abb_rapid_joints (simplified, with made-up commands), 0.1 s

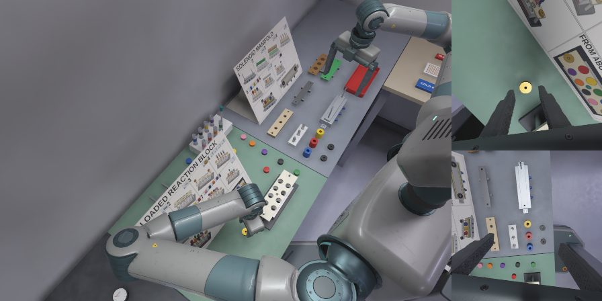R joints 100 81 -80 129 -77 104 -36, 404 -432 324, 0 0 -100, -100 8 0, 128. L joints 77 33 -110 141 -118 82 0, 341 130 59, 0 0 -100, 93 -36 0, 46. Torso joints 809. Base. Camera 153 405 1095, 38 -37 -85, -71 -70 -1
T_ROB_R: MoveAbsJ [99.5,81.3,-80.3,129.0,-76.8,103.7,-36.0], v10, fine, tool0;
T_ROB_R: g_MoveTo 128.0;
T_ROB_L: MoveAbsJ [77.2,33.5,-110.1,141.1,-118.4,82.0,0.3], v10, fine, tool0;
T_ROB_L: g_MoveTo 46.5;
Set_torso [809.2];
Set_base [0.0,0.0,0.0];

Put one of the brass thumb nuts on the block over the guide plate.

T_ROB_R: MoveAbsJ [99.5,81.2,-80.3,129.0,-76.8,103.7,-35.9], v10, fine, tool0;
T_ROB_L: MoveAbsJ [76.3,33.8,-110.7,140.8,-119.7,81.9,0.1], v80, fine, tool0;
Set_base [-0.1,-0.2,0.0];
